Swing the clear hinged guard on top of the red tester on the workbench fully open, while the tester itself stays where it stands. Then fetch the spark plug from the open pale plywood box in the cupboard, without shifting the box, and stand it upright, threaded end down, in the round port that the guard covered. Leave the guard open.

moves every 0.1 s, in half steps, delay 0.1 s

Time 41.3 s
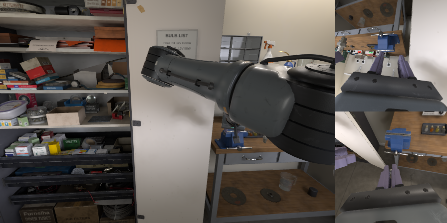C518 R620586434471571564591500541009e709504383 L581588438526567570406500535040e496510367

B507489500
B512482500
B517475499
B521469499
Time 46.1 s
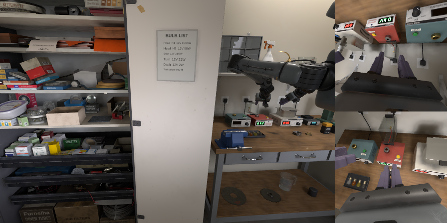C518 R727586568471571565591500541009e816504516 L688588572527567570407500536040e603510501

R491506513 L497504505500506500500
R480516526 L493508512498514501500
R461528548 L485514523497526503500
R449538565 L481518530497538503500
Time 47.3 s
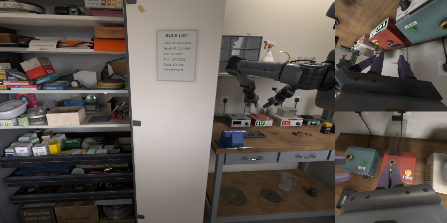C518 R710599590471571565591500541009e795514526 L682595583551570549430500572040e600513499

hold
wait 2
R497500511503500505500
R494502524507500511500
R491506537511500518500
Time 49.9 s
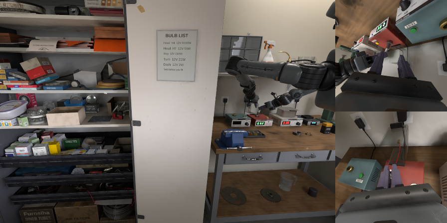C518 R707607602460556572590511542009e795526526 L682595583551570550430500572040e600513499

R490500509487500483500
R490500509487500483500
R490498509487502483500
R493498506493502489500
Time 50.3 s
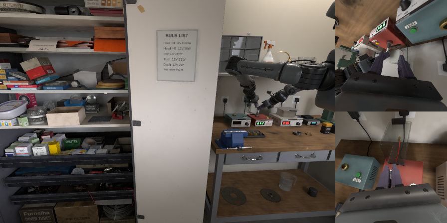C518 R705608603468567566591503541009e789524527 L682595583551570550430500572040e600513499

hold
hold
R498504501499500498500
R498508501
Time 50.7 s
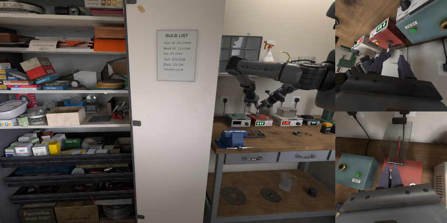C518 R705608604470570565591501540009e785523528 L682595582551570550430500572040e600513499

R498510501499500498500
R500512500
R501516498
R501520496
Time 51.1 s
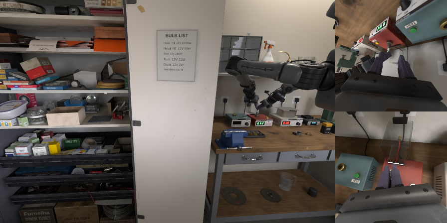C518 R704608604471570565592500540009e784523528 L682595583551570550430500572040e600513499

R501522496e490502501
R503522495e492504500
R503520495
R503524495
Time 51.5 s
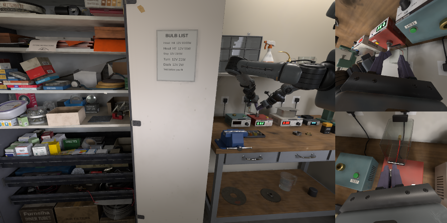C518 R704609604471570566591500540009e783523528 L682595583551570550430500572040e600513499

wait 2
R503514495
R501508496
R501504498
R501500498
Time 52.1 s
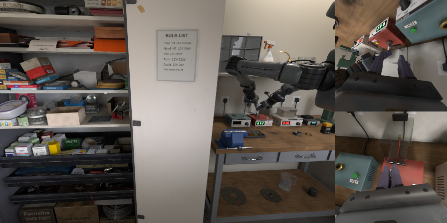C518 R704610604471570566591500540009e783524528 L682595583551570550430500572040e600513499

R501498498
hold
R499496498
hold
hold
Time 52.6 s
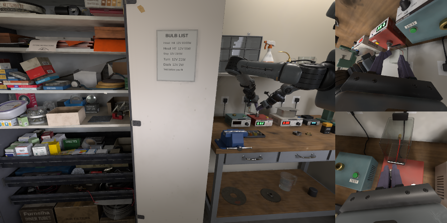C518 R704610604471570565591500540009e783524528 L682595583551570550430500572040e600513499

R502498499
R502498499498500501526
hold
hold
hold
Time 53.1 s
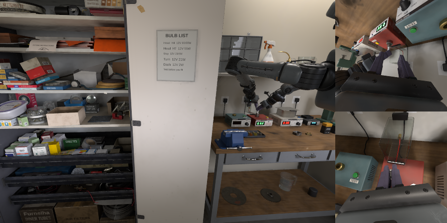C518 R704610604471571565591501540009e783523528 L682595583551570550430500572040e600513499

hold
R499500498
hold
hold
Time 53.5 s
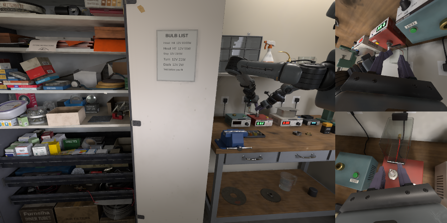C518 R704610604471571565591500540035e783523528 L682595583551570550430500572040e600513499

R502500499
R504492493
R508480483500500500503
R512466474
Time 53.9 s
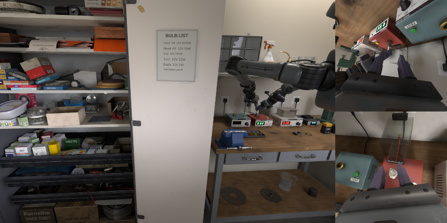C518 R705609603471571565591500540035e784523528 L682595583551570550430500572040e600513499

R516454465500500500513
R518440460
R519430456500500500521
R519426456
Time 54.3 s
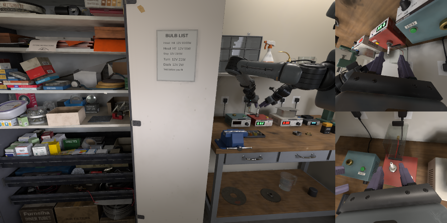C518 R708597595471570565592501540051e791516527 L682595583551570550430500572040e600513499

R518432460499500498503e533450485
R513448470e522460488
R507468481e514478492
R504486493e507490496
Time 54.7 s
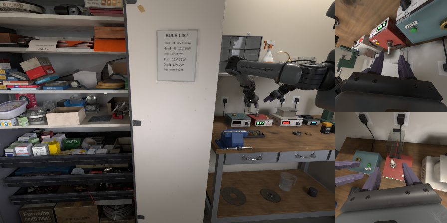C518 R712584587471571565591500541060e799506524 L682595583551570550430500572040e600513499

Re501494498
hold
hold
hold
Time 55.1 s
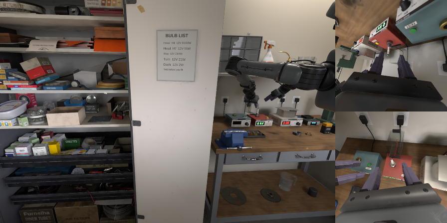C518 R712583586471571565591500540060e800505523 L682595583551570550430500572040e600513499

R500500500
hold
hold
hold
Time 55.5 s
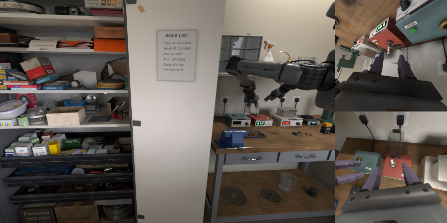C518 R712583586472571565591500540060e799505524 L682595583551570550430500572040e600513499

hold
hold
hold
hold
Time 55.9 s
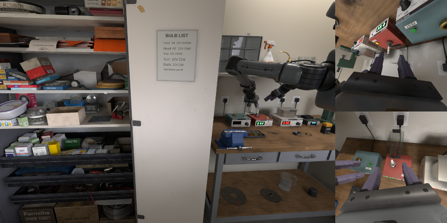C518 R712583586472571565591500540060e799505524 L682595583551570550430500572040e600513499

done
